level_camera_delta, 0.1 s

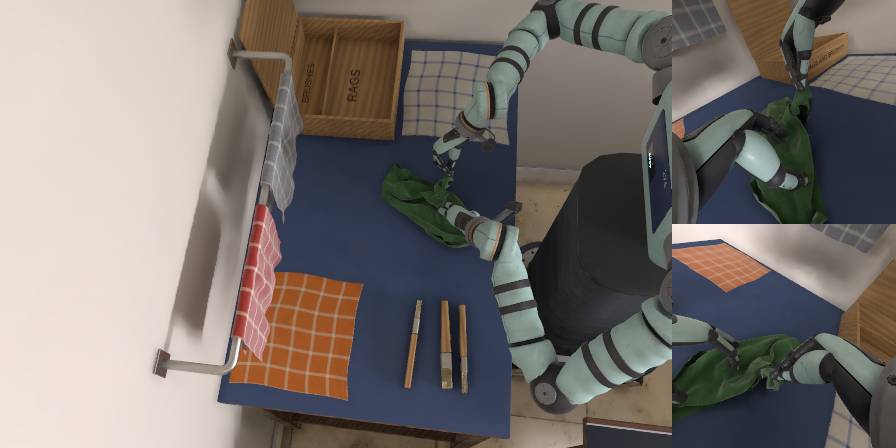R 142 1264 642, 15 92 -36, -97 21 12, 0, tips 12 43 103, 18 38 104, 3 44 107. L 170 1310 557, 21 88 42, 89 0 -46, 55, tips 12 -6 104, 18 -73 106, 3 -74 105. Base. Camera 1364, -8 92 38, 100 9 0

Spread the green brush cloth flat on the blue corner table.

R500500500t506529483i496482489m501485492 L501512503500500500501t500501500i500500500m500501500 B500500500
